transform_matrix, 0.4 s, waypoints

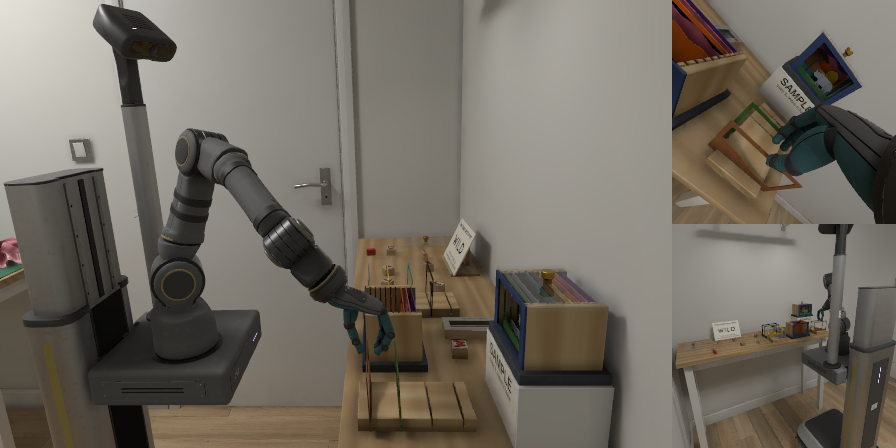R 454 -194 921, 5 0 -100, 100 0 5, 14, tips 13 26 105, 20 53 105, 5 53 105. Base. Camera 465 -865 1296, -8 97 -24, 100 7 -5
matrix: 0.001 0.999 0.051 0.454 1.000 -0.001 0.000 -0.194 0.000 0.051 -0.999 0.921; gripper: 0.014; thumb: 0.013 0.026 0.105; index: 0.020 0.053 0.105; middle: 0.005 0.053 0.105
base: 0.000 0.000 0.000

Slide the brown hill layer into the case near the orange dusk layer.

matrix: 0.010 0.999 0.051 0.451 1.000 -0.010 -0.001 -0.194 0.000 0.051 -0.999 0.908; gripper: 0.000; thumb: 0.013 0.035 0.105; index: 0.020 0.045 0.105; middle: 0.005 0.046 0.105
